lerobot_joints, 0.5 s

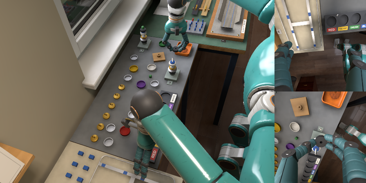R joints 126 50 -67 101 102 -100 -129, 481 -39 135, 0 0 -100, -86 -50 0, 19, tips 0 -18 145, 12 17 146, -12 19 146. L joints -51 93 103 115 111 -104 115, 331 459 175, 0 0 -100, 0 -100 0, 126, tips 0 75 145, 12 -74 147, -12 -74 147. Torso joints 305. Base. Camera 154 717 834, 39 -51 -77, -86 -50 -11
{"right_j1.pos": 126.3, "right_j2.pos": 49.7, "right_j3.pos": -66.7, "right_j4.pos": 100.8, "right_j5.pos": 102.1, "right_j6.pos": -99.9, "right_j7.pos": -129.0, "right_grip.pos": 15, "right_thumb_x.pos": 0.0, "right_thumb_y.pos": -17.8, "right_thumb_z.pos": 144.7, "right_index_x.pos": 11.5, "right_index_y.pos": 17.2, "right_index_z.pos": 146.1, "right_middle_x.pos": -11.5, "right_middle_y.pos": 18.7, "right_middle_z.pos": 146.2, "left_j1.pos": -50.9, "left_j2.pos": 92.5, "left_j3.pos": 103.2, "left_j4.pos": 115.1, "left_j5.pos": 111.4, "left_j6.pos": -104.0, "left_j7.pos": 114.7, "left_grip.pos": 100, "left_thumb_x.pos": 0.0, "left_thumb_y.pos": 75.1, "left_thumb_z.pos": 145.4, "left_index_x.pos": 11.5, "left_index_y.pos": -74.1, "left_index_z.pos": 146.5, "left_middle_x.pos": -11.5, "left_middle_y.pos": -74.1, "left_middle_z.pos": 146.5, "t1.pos": 305.4, "forward.pos": 0.0, "left.pos": 0.0, "turn_left.pos": 0.0}

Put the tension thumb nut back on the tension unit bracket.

{"right_j1.pos": 129.1, "right_j2.pos": 42.4, "right_j3.pos": -66.5, "right_j4.pos": 95.5, "right_j5.pos": 102.1, "right_j6.pos": -101.0, "right_j7.pos": -126.4, "right_grip.pos": 3, "right_thumb_x.pos": 0.0, "right_thumb_y.pos": -4.4, "right_thumb_z.pos": 139.7, "right_index_x.pos": 11.5, "right_index_y.pos": 6.4, "right_index_z.pos": 142.3, "right_middle_x.pos": -11.5, "right_middle_y.pos": 8.0, "right_middle_z.pos": 142.9, "left_j1.pos": -50.9, "left_j2.pos": 92.5, "left_j3.pos": 103.3, "left_j4.pos": 115.1, "left_j5.pos": 111.4, "left_j6.pos": -104.0, "left_j7.pos": 114.7, "left_grip.pos": 100, "left_thumb_x.pos": 0.0, "left_thumb_y.pos": 75.1, "left_thumb_z.pos": 145.4, "left_index_x.pos": 11.5, "left_index_y.pos": -74.1, "left_index_z.pos": 146.5, "left_middle_x.pos": -11.5, "left_middle_y.pos": -74.1, "left_middle_z.pos": 146.5, "t1.pos": 305.4, "forward.pos": 0.0, "left.pos": -0.1, "turn_left.pos": 0.0}
